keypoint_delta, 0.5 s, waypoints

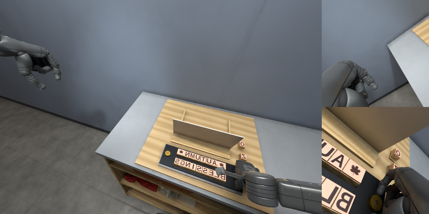R 323 602 209, 9 99 -4, 42 0 91, 18, tips 15 24 107, 18 71 107, 6 43 70, -9 40 62, -22 40 55. L -349 214 358, 0 100 0, -29 0 -96, 25, tips 15 -19 124, 15 -75 126, 7 -43 74, -10 -40 66, -22 -40 59. Base. Head 7 42. Camera 1488, 0 67 74, 100 0 0

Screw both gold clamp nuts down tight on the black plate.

R499470501498500496502500504t502498500i499501500m500500504r499500503l501498505 L500500500499500496501500505t499500501m500500500r500500500l500500500 B500500500
